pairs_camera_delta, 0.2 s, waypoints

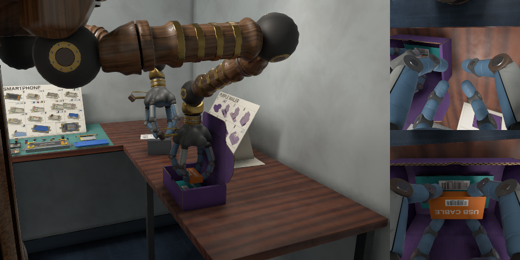R -11 150 1241, -1 97 25, 42 -22 88, 67, tips 0 -43 178, 43 -1 178, -1 44 178, -44 1 178. L -122 12 1375, 11 99 -7, -90 13 42, 40, tips 0 30 179, 30 0 179, 0 -30 179, -30 0 179. Base. Camera 538, 1 -97 -25

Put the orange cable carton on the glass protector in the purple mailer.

R: position x=+1 y=+19 z=+6 rotation rx=+0.1 ry=+0.0 rz=-0.1 grip=-15 thumb thumb_x=+0 thumb_y=+8 thumb_z=-3 index index_x=-9 index_y=+6 index_z=-3 middle middle_x=+6 middle_y=-9 middle_z=-3 ring ring_x=+11 ring_y=-7 ring_z=-4 | L: position x=+0 y=+0 z=+0 grip=+1 thumb thumb_x=+0 thumb_y=+0 thumb_z=-1 index index_x=-1 index_y=+0 index_z=-1 middle middle_x=+0 middle_y=+0 middle_z=-1 ring ring_x=+1 ring_y=+0 ring_z=-1 | base forward=+0 left=+0 turn_left=+0.0
